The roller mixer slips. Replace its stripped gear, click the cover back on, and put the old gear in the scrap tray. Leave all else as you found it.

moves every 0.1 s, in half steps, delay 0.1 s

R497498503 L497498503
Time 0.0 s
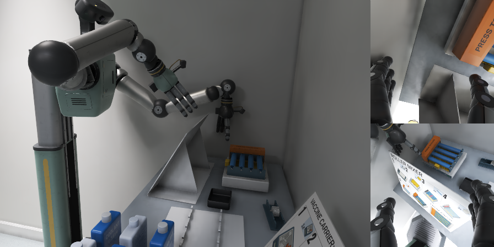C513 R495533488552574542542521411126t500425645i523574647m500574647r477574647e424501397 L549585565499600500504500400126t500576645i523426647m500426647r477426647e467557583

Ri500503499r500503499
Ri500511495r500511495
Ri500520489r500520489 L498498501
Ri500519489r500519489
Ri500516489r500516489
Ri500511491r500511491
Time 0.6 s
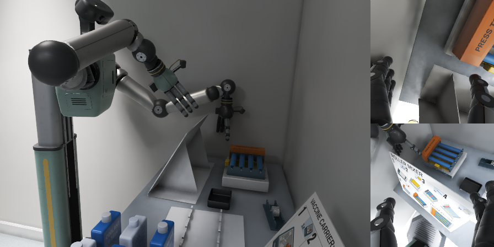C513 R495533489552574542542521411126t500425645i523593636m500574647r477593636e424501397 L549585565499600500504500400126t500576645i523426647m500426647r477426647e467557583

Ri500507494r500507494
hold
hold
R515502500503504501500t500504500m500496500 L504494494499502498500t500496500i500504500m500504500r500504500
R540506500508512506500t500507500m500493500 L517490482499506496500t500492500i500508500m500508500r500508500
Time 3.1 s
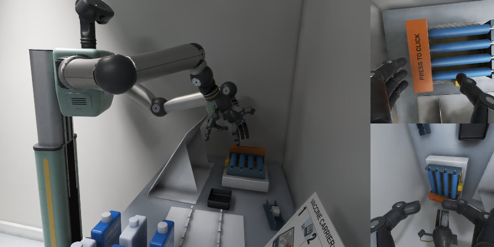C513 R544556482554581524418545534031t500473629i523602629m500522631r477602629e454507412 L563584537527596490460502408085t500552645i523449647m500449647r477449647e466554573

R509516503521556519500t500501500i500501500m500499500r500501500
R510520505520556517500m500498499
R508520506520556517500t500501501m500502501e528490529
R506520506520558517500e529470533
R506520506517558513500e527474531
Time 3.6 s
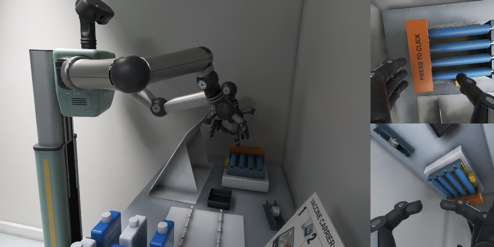C513 R547562482550586513443521579027t500476629i523603629m500520630r477603629e461507419 L563583537527596490460502408085t500552645i523449647m500449647r477449647e466554573

R504522507515558514500m500501500e529472537
R504524507515558514500e531462545
R504524507514560512500e529464545
R502526508514560510500e532480548
R502530508511562509500e531484551
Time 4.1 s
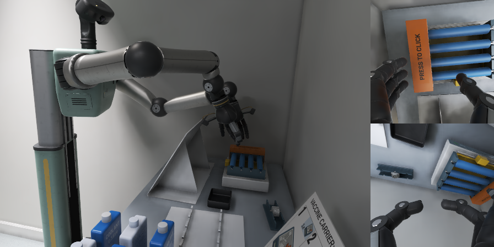C513 R549569484542591500493503600027t500477629i523603629m500521631r477603629e469497429 L563583537527596490460502408085t500552645i523449647m500449647r477449647e466554573

R502532508509560510500e533490557
R501536510509556508500e531490557
R501540508506540504500e523492545
R499540504503518501500e516502529
R496530501
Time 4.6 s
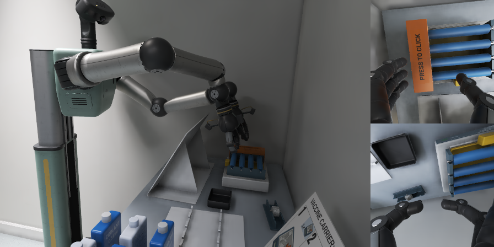C513 R550579485534594489539496592027t500477629i523603629m500521631r477603629e476494442 L563583537527596490460502408085t500552645i523449647m500449647r477449647e466554573

R496514501
L498498501
hold
hold
hold
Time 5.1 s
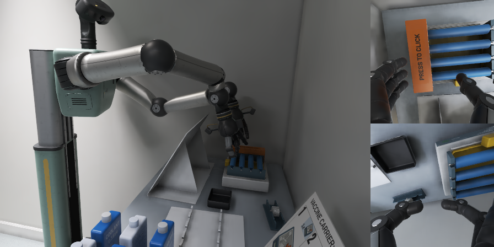C513 R550583485534594490539496592027t500477629i523603629m500521631r477603629e476495443 L563584537527596490460502408085t500552645i523449647m500449647r477449647e466554573

R497496503
R495494504 L495496504
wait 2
L497498503
hold
B500499501
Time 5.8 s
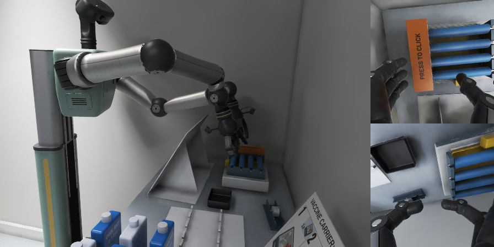C513 R550582485534594490539496592027t500477629i523603629m500521631r477603629e476495443 L563583538527596490460502408085t500552645i523449647m500449647r477449647e466554573

B502492507
B506478517
B511464529
B514454537
B515450539
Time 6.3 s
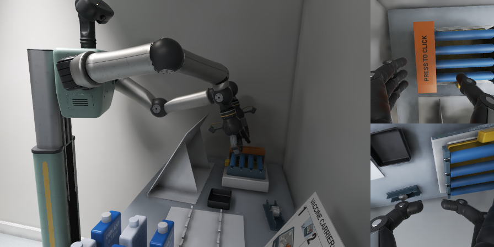C513 R556582487534593492533496594027t500477629i523603629m500521631r477603629e484495439 L566583540528596492466502406085t500552645i523449647m500449647r477449647e467554569

B513453536
B511461531
B507475521
B503490509
hold
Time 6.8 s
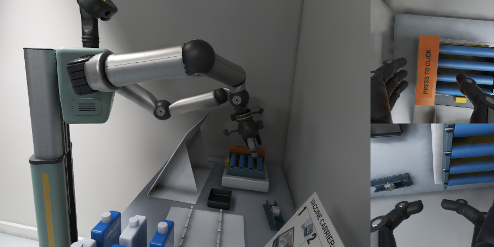C513 R569583485535594496522496597027t500477629i523603629m500521631r477603629e503495431 L573583538528596495477502403085t500552645i523449647m500449647r477449647e470555557

hold
hold
hold
hold
hold
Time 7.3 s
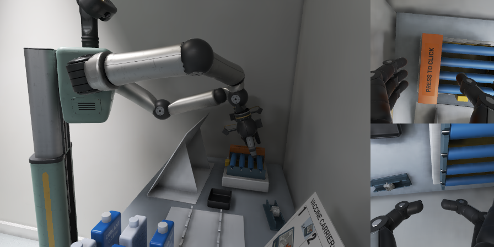C513 R569582486535594496522496597027t500477629i523603629m500521631r477603629e503495431 L572583540528596495477502403085t500552645i523449647m500449647r477449647e471554558

hold
hold
hold
hold
hold
Le509486507
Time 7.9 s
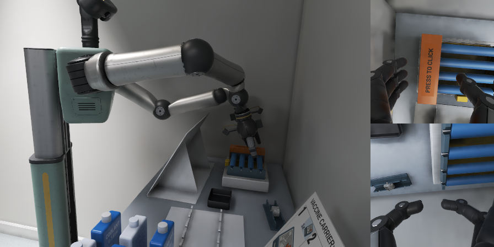C513 R569582486535594496522496597027t500477629i523603629m500521631r477603629e504495431 L573583539528596495477502403085t500552645i523449647m500449647r477449647e471554557

Le512482513
Le514478512
Le516474512
Le518470514
L496498501e519466518
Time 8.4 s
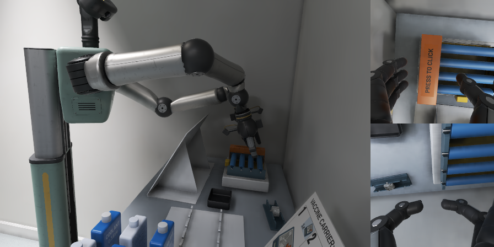C513 R569582486535594496522496597027t500477629i523603629m500521631r477603629e504495431 L573583539529596495477502403086t500552645i523449647m500449647r477449647e473551560

Le521460519
L496496501e521456521
Le521452523
Le521448523
Le520446526
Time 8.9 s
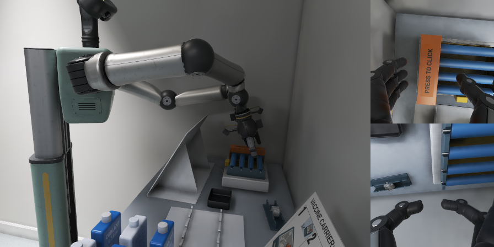C513 R569582486535594496522496597027t500477629i523603629m500521631r477603629e504495431 L573583539529596496477502403086t500552645i523449647m500449647r477449647e477542564

Le517446522
hold
Le505482505
hold
hold
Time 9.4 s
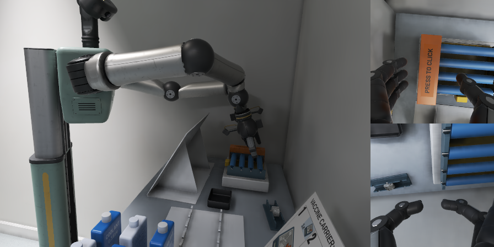C513 R569582486535594496522496597027t500477629i523603629m500521631r477603629e504495431 L573583539529596495477502403086t500552645i523449647m500449647r477449647e481532568

hold
L495518507t500497500i500501500m500501500r500501500
L495540511t500493500i500505500m500505500r500505500
L495548511500502500500t500490500i500508500m500508500r500508500
L497544508t500490500i500510500m500510500r500510500
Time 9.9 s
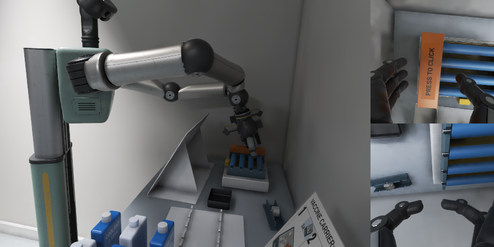C513 R569582485535594496522496597027t500477629i523603629m500521631r477603629e504495431 L573588540529596495477502403082t500550645i523450647m500450647r477450647e480535569

L497536506i500511500m500511500r500511500
L494528503t500495500i500512500m500512500r500512500
L494514501t500496500i500512500m500512500r500512500
L496502501t500493500i500512500m500512500r500512500
Lt500491500i500507500m500507500r500507500
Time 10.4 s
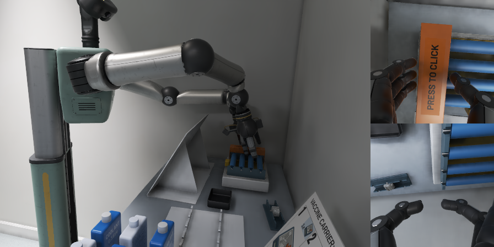C513 R569582486535594496522496597027t500477629i523603629m500521631r477603629e504495431 L573597541528596495476502403056t500540645i523467647m500467647r477467647e478540570

Lt500489500i500506500m500506500r500506500
Lt500498499i500502499m500502499r500502499
Lt500488497i500508498m500508498r500508498
Lt500470488i500518494m500518494r500518494
Lt500456476i500527490m500527490r500527490
L494488499t500456476i500527490
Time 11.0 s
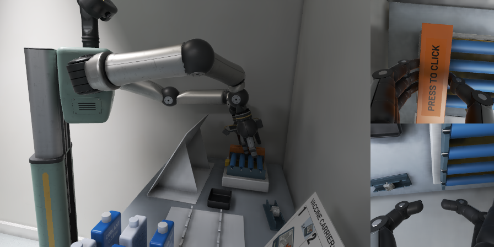C513 R569582486535594496522496597027t500477629i523603629m500521631r477603629e504495431 L573597542528596495476502403039t500530645i523474646m500474646r477474646e478540570

L494480499t500456476i500529490m500529490r500529490
L496470501
L496462499498500498500
L492468499
L494480501
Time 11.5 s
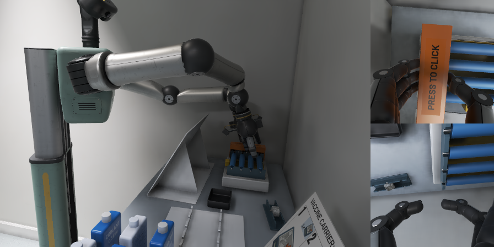C513 R568582486535594496522496597027t500477629i523603629m500521631r477603629e504495430 L573592541529596495477502403038t500530644i523474647m500474647r477474647e479538570

L498488500
Lt500457477m500528489r500528489
Lt500459478i500522492
hold
Lt500460480i500521493r500528490
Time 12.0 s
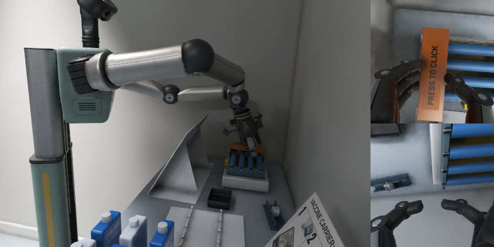C513 R569582486535594496522496597027t500477629i523603629m500521631r477603629e504495431 L573591542529596495477502403038t500529644i523477646m500473647r477474647e479537570

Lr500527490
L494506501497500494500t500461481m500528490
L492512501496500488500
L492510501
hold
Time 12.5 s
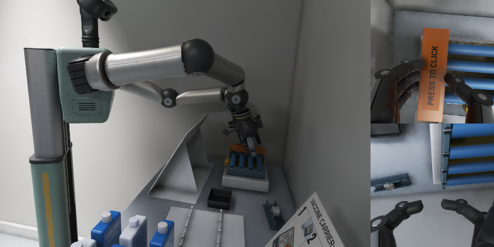C513 R569582486535594496522496597027t500477629i523603629m500521631r477603629e504495431 L573592542534594495477503403038t500529644i523477646m500473647r477474647e477542572

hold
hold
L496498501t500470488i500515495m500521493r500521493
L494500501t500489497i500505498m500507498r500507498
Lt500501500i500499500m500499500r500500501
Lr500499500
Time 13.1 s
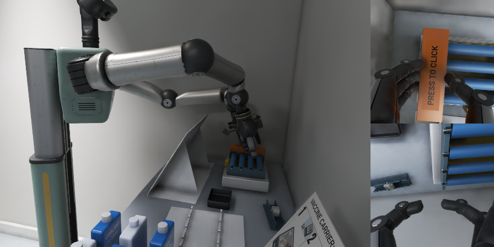C513 R569582486535594496522496597027t500477629i523603629m500521631r477603629e504495431 L573593542534594494477503403039t500530644i523477646m500473647r477473647e477543572

Lt500501500i500499500
L496498501i500498501m500500499
L496506501498500502500t500502500i500496501m500498500r500498500
L496512501501500506500t500507500i500489500m500492499r500492499
L498520500501502508500t500510500i500482500m500489499r500488499
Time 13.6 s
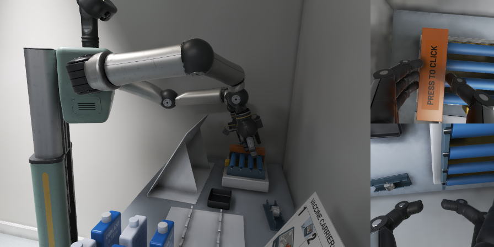C513 R568582486535594496522496597027t500477629i523603629m500521631r477603629e504495431 L573593541533594494477502403046t500532644i523476646m500469647r477470647e477543572

L498524502501500508500t500508501i500481501m500492500r500492500
L497522505501500508500t500504501i500481502m500497500r500497500
L498504502t500500501i500496501
Lt500499500i500503500m500501500
Li500506500r500501500
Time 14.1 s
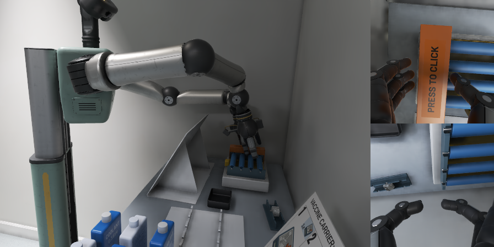C513 R569583486535594496522496597027t500477629i523603629m500521631r477603629e504495431 L573597541528596495476502403062t500540645i523457646m500461647r477461647e478539570

Li500504500
hold
Lt500497500i500502500m500503500r500503500
L494498503t500493500i500506500m500507500r500507500
L492498501t500490500i500509500m500510500r500510500
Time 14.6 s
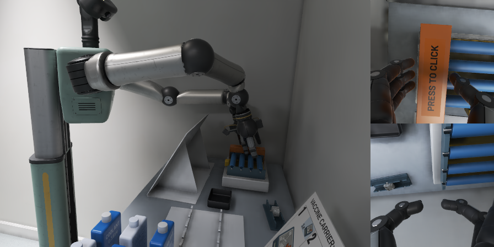C513 R569582486535594496522496597027t500477629i523603629m500521631r477603629e504495431 L573597541528596495476502403058t500538645i523462646m500463647r477463647e478539570

Lt500488500i500511500m500511500r500511500
Lt500495500i500511500m500505500r500505500
Lt500499500i500505500m500501500
Lt500481494i500507498m500510497r500509497
Lt500464484i500516495m500519494r500519494
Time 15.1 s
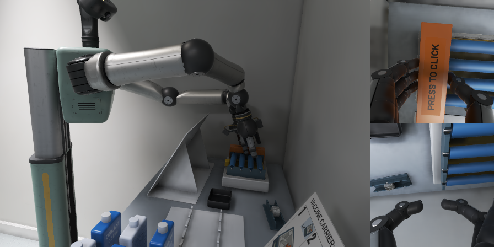C513 R569582486535594496522496597027t500477629i523603629m500521631r477603629e504495431 L573597541528596495476502403043t500531645i523472647m500471647r477472647e478540570

L494484501t500453472i500525491m500527490r500527490
L494458503t500455474e510472499
L496434501t500455474i500526491m500528490r500527490e512464496
L496420501500500498500r500528490e509470489
L498410502499500496500e506480483
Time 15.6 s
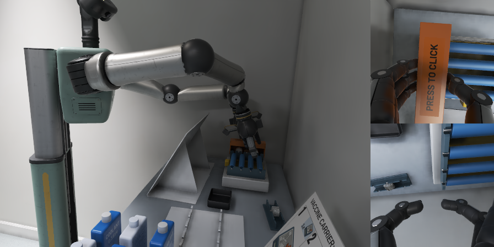C513 R569582486535594496522496597027t500477629i523603629m500521631r477603629e504495431 L573587541529596495476502403038t500528644i523472646m500472646r477472646e479536570

L505404505501498492500e503490479
R496496515 L512400511502496488500e501494480
R495494537 L516398512504496483500
R494494561 L520400515503496481500
R493492582 L527402521503496481500
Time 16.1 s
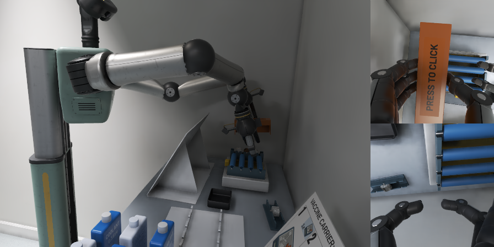C513 R568582491535594496522496597027t500477629i523603629m500521631r477603629e504495434 L577561543539592497479506402038t500528644i523472646m500472646r477473646e480533565

R493490594 L534404524503496479500
R493490598 L535406521503496477500
R493492600e504502600 L537408519503496477500e508446527
R493494596e498500601 L535412521503496479500
R493496598 L529422518502496482500
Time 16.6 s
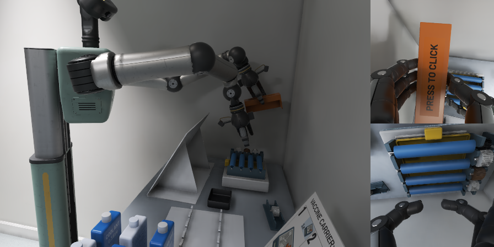C513 R567580516535594496522496597027t500477629i523603629m500521631r477603629e507495455 L588536549556583502485512402038t500528644i523472646m500472646r477473646e483522569

R493502596 L520444513500498486500
R492514592 L511464507501498492500
R493530580 L503486504
R494538557 L498496500500500498500
R494538531 L496498499
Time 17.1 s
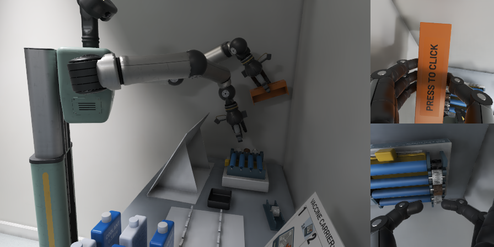C513 R566585541535594496522496597027t500477629i523603629m500521631r477603629e503499482 L593525552563578504488514402038t500528644i523472646m500472646r477473646e483514572

R497526508
R498512498
hold
hold
R496498499500502500500
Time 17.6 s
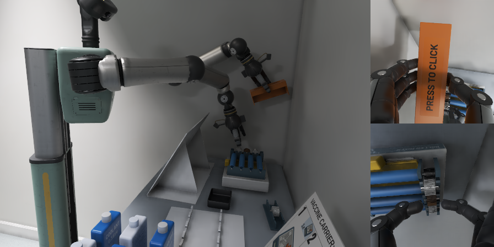C513 R566590543535594496522496597027t500477629i523603629m500521631r477603629e502504487 L593525551563578503488514402038t500528644i523472646m500472646r477473646e483515572

hold
R496498499500500500500
hold
R498498498
L493498495
hold
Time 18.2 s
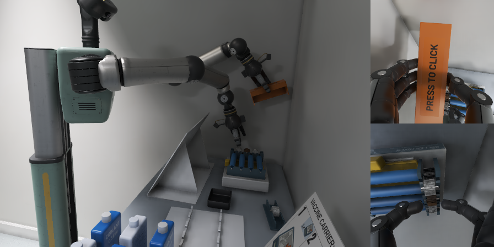C513 R566590543535594495523496597027t500477629i523603629m500521631r477603629e502504487 L593525551563578503488514402038t500528644i523472646m500472646r477473646e483515572

hold
hold
R515502494500498500500
R535506489 Lt500456475i500527490
R541514488500496500500
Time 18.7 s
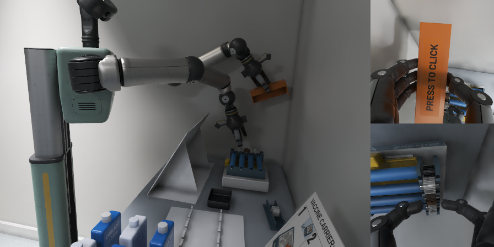C513 R569590542535594496522496597027t500477629i523603629m500521631r477603629e502505488 L593525551563578503488514402038t500528644i523472646m500472646r477473646e483515572

R535518489
R521520493
R505520495
R495520497
R495518497
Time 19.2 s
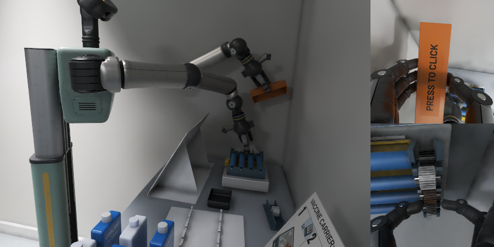C513 R576595541535594496520496598027t500477629i523603629m500521631r477603629e499511494 L593525551563578503488514402038t500528644i523472646m500472646r477473646e483515572

R495510497
hold
hold
hold
hold
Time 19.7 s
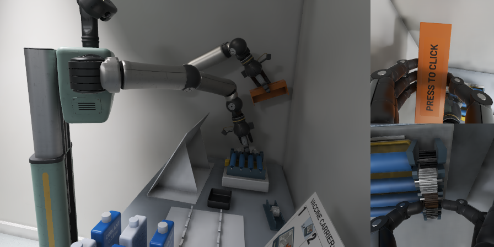C513 R576597541535594496520497598026t500478628i523603629m500522631r477603629e499512494 L593525551563578503488514402038t500528644i523472646m500472646r477473646e483515572

hold
Rt500499502
Rt500500502m500498500
R494500499t500503501m500495500
R494498499t500504501m500499500
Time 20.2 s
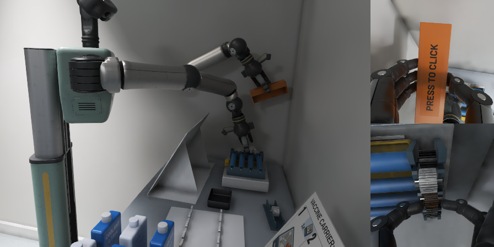C513 R577597541535594496520497598026t500478628i523603629m500521631r477603629e499512494 L593525551563578503488514402038t500528644i523472646m500472646r477473646e483515572

hold
R494498497t500499500m500499499
Rt500500499i500498502m500495498r500498502
Rt500502498i500495504m500491496r500495504
Rt500504498i500494505m500490496r500494505
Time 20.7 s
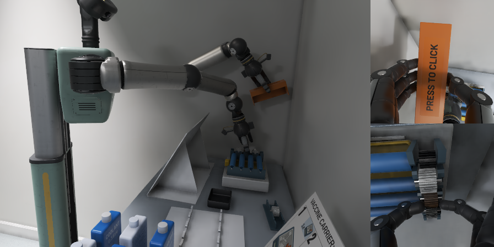C513 R576597541535594496520496598020t500480628i523602630m500517630r477602630e499512494 L593525551563578503488514402038t500528644i523472646m500472646r477473646e483515572

Ri500494505m500495498r500494505
Rt500503500i500494505m500498500r500494505
Rt500502500i500494505r500494505
R493498495
R493498493t500503499i500498501m500497499r500498501
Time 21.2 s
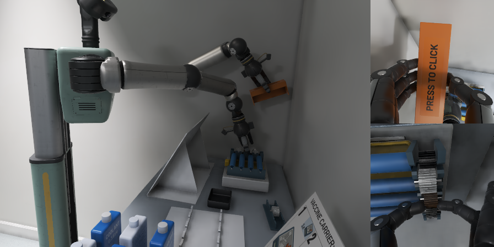C513 R576597541535594496520496598017t500481628i523593637m500515629r477593637e499512494 L593525551563578503488514402038t500528644i523472646m500472646r477473646e483515572

R495498493m500496499
R495498495
Ri500497502r500497502
hold
R495494497
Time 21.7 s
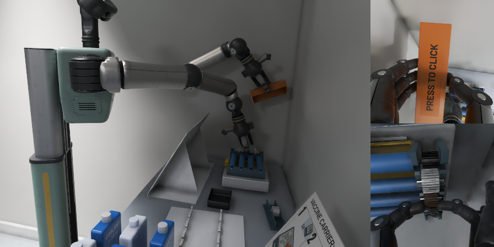C513 R576597540535594496520496598016t500481628i523590639m500515630r477590639e500511492 L593525551563578503488514402038t500528644i523472646m500472646r477473646e483515572

R495478497
R493462493
R483454476504502499500
R470452458504500501500e527450418
R460450433503492504500t500503499m500495498e528450393
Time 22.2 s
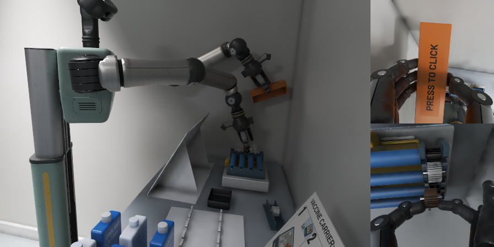C513 R574589537535594497521495598016t500481628i523588640m500515630r477588640e502506486 L593525551563578503488514402038t500528644i523472646m500472646r477473646e483515572

R454452417501482504500t500504499i500499501r500499501e522458382
R459454409497474505500i500498501m500493497r500498501e510460380
R461462404493466507500t500505498i500498501m500492496r500498501e499462389
R468466399491458507500i500500499m500491496r500500499
R474472397489450508500t500506497i500498501m500491495r500498501 Lt500456476i500528489
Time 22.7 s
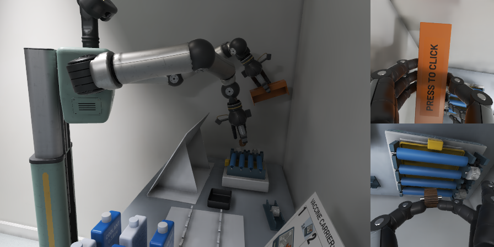C513 R563578514531595502498498600015t500482629i523586642m500515630r477586642e507493453 L593525551563578503488514402038t500528644i523472646m500472646r477473646e483515572

R483480393489442510500i500496502r500496502
R490488394489438510500t500507497i500494503m500490495r500494503
R500494397489436510500i500496502r500496502
R507502400491434509500i500496502r500496502
R515510405495434509500e482500454
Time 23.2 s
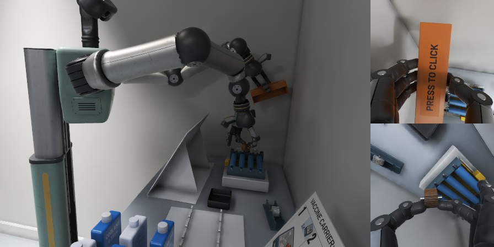C513 R561574486521597508445505583015t500482629i523581644m500514630r477581644e501488426 L593525550563578503488514402038t500528644i523472646m500472646r477473646e483515572

R524520408499434508500e488504469
R532530413503434508500e498516486
R537544414507436505500e506524499
R540558426510442503500e516542514
R542570436514448502500e526560531
